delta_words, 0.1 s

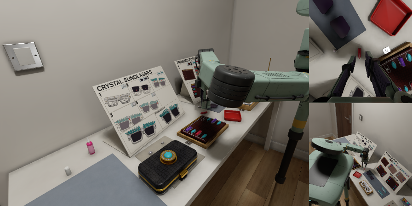R 234 342 742, 0 100 -1, 17 -1 -99, 26. Base. Camera 401, -4 39 92, 100 10 0

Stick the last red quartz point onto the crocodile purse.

R left 1 down 14 away 5 tipaway 1 cw 1 B500500500
